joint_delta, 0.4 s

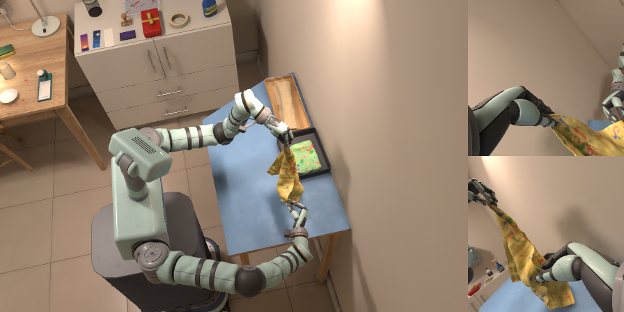R joints 102 51 -125 80 42 62 102, 555 -52 158, -42 89 -18, 89 44 8, 0, tips 13 34 106, 17 45 106, 3 41 106. L joints 77 21 1 98 88 -123 50, 574 73 367, 27 -30 -92, -73 56 -39, 0, tips 11 -34 106, 18 -44 106, 3 -40 106. Torso joints 223. Base. Camera 357 -707 1616, 2 53 -85, 98 -18 -9

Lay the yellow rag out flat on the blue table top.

R561580506578486371508500t501517495i500491497m501495497 L477503513527489482542500t503484495i499512496m500505497 B500500500
